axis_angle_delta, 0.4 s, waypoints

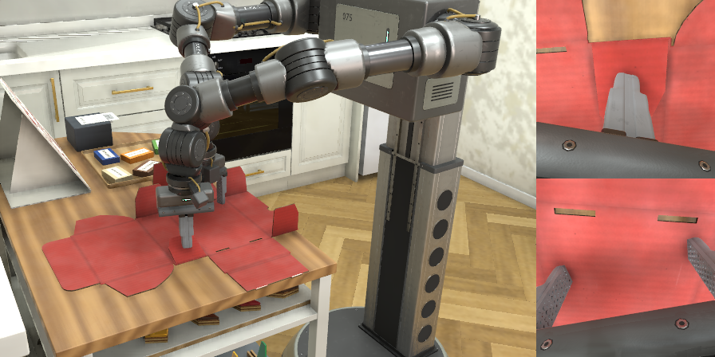R 533 -75 15, 0 0 -100, -97 -25 0, 110. L 649 71 28, 0 0 -100, 94 -33 0, 0. Base. Camera 1123 1066 657, -51 -76 -41, -83 56 1

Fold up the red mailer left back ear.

right position: 0.0 -0.1 -1.3; rotation: 0.28 -0.95 0.16 0.1
left position: 0.2 1.5 2.5; rotation: 0.15 0.64 -0.75 0.1; gripper: 0.0
base: 0.0 0.0 0.0
